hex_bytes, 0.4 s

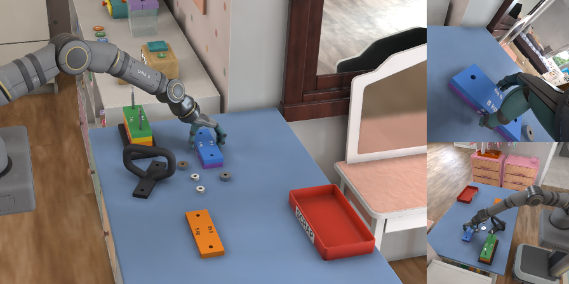R -5 1053 1719, -1 100 -1, 96 1 26, 65, tips 13 0 104, 20 78 105, 6 78 105. Base. Camera 1081, 1 52 85, 100 -2 0

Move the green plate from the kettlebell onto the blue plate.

8257AF68E800800800346800800800800800800800800800800800800
